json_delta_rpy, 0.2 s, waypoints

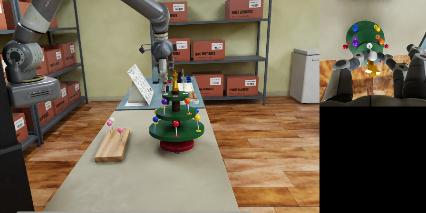R 572 -283 343, 16 9 -98, 72 67 18, 23, tips 0 -25 176, 30 100 173, 0 22 178, -30 101 173. Base. Camera -308 -1205 580, 65 71 -28, 73 -68 -4

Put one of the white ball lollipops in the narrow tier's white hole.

{"arm": {"position": {"x": 0.2, "y": 0.0, "z": -7.6}, "rotation": {"roll": 0.0, "pitch": -0.1, "yaw": 0.0}, "grip": 0.06, "thumb": {"thumb_x": 0.0, "thumb_y": 3.7, "thumb_z": -1.1}, "index": {"index_x": 0.0, "index_y": 0.6, "index_z": 0.2}, "middle": {"middle_x": 0.0, "middle_y": -8.2, "middle_z": -2.7}, "ring": {"ring_x": 0.0, "ring_y": -0.4, "ring_z": 0.2}}, "base": {"forward": 0.3, "left": 0.0, "turn_left": 0.0}}
